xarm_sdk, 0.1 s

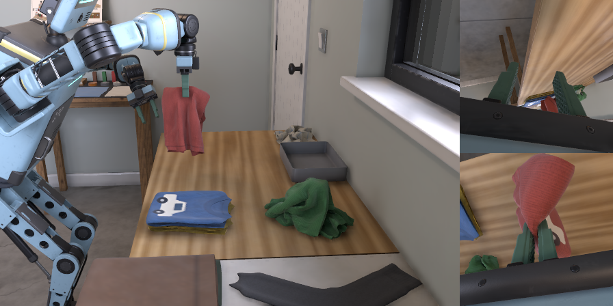R 556 -145 271, -1 0 -100, 0 100 0, 7. L 394 180 96, 34 -57 -75, 91 1 41, 49. Base. Camera 621 -1550 602, 5 93 -36, 100 -5 0
right.set_servo_cartesian([555.5, -144.9, 270.5, -180.0, -0.7, -179.9])
right.set_gripper_position(55)
left.set_servo_cartesian([394.5, 180.3, 95.5, 151.4, 31.4, 74.5])
left.set_gripper_position(376)
base.move(0.0, 0.0, 0.0)

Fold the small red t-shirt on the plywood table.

right.set_servo_cartesian([556.4, -145.9, 270.5, -180.0, -0.7, -181.4])
right.set_gripper_position(60)
left.set_servo_cartesian([394.4, 180.4, 95.6, 151.4, 31.4, 74.5])
